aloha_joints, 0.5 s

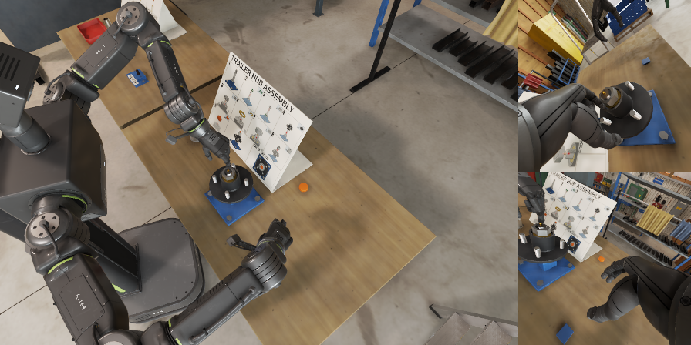R joints 88 72 -83 92 117 -64 -13, 518 -303 182, -20 28 -94, 82 57 0, 55, tips 13 6 105, 20 73 105, 6 73 105, -8 34 55, -18 33 50. L joints 117 27 -113 118 75 -45 57, 451 -24 169, 0 0 -100, -71 70 0, 33, tips 12 -8 104, 12 -70 105, 6 -37 62, -8 -34 56, -18 -33 50. Torso joints 656. Base. Camera 444 -574 936, 13 52 -84, 96 -29 -3
[2.046, 0.465, -1.978, 2.066, 1.303, -0.782, 0.997, 0.41, 0.012, -0.008, 0.104, 0.012, -0.070, 0.105, 0.006, -0.037, 0.062, -0.008, -0.034, 0.056, -0.018, -0.033, 0.050, 1.544, 1.249, -1.447, 1.607, 2.044, -1.114, -0.222, 0.68, 0.013, 0.006, 0.105, 0.020, 0.073, 0.105, 0.006, 0.073, 0.105, -0.008, 0.034, 0.055, -0.018, 0.033, 0.050, 0.656, 0.000, 0.000, 0.000]

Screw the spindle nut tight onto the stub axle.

[2.024, 0.407, -1.963, 1.989, 1.328, -0.775, 0.967, 0.47, 0.012, -0.008, 0.104, 0.016, -0.080, 0.105, 0.005, -0.036, 0.061, -0.008, -0.034, 0.055, -0.018, -0.033, 0.049, 1.544, 1.251, -1.447, 1.609, 2.044, -1.114, -0.221, 0.68, 0.013, 0.006, 0.105, 0.020, 0.072, 0.105, 0.006, 0.073, 0.105, -0.008, 0.034, 0.055, -0.018, 0.033, 0.049, 0.656, 0.000, 0.000, 0.000]
